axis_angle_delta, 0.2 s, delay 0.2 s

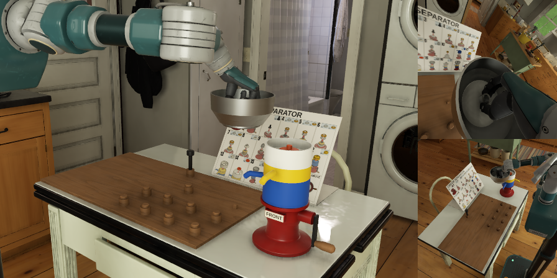R 455 -421 1085, 0 0 -100, 70 -72 -1, 17, tips 15 30 124, 24 62 125, 7 62 125, -10 43 56, -22 42 51. Camera -517 -962 1329, 80 53 -27, 56 -83 2

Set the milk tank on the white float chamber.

position: -2.6 -9.7 0.9; rotation: -0.03 -0.01 -1.00 8.4; gripper: 0.2; thumb: 0.4 2.6 -1.0; index: -0.3 -1.3 -0.5; middle: -0.1 -1.2 -0.6; ring: 0.0 0.0 0.0; little: 0.1 0.0 0.0
